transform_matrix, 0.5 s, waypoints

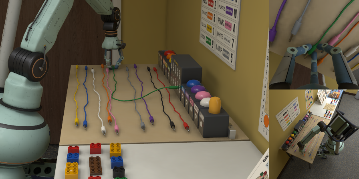R 442 254 755, 3 -2 -100, -97 26 -3, 18, tips 0 -17 148, 15 9 147, -14 9 146. Base. Camera -372 -1710 1292, 41 86 -29, 90 -43 1
matrix: -0.259 -0.965 0.030 0.442 -0.966 0.259 -0.021 0.254 0.013 -0.034 -0.999 0.755; gripper: 0.018; thumb: 0.000 -0.017 0.148; index: 0.015 0.009 0.147; middle: -0.014 0.009 0.146
base: 0.000 0.000 0.000

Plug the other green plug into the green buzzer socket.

matrix: -0.259 -0.965 0.030 0.442 -0.966 0.258 -0.024 0.253 0.015 -0.036 -0.999 0.751; gripper: 0.024; thumb: 0.000 0.015 0.126; index: -0.020 -0.012 0.116; middle: 0.019 -0.012 0.118
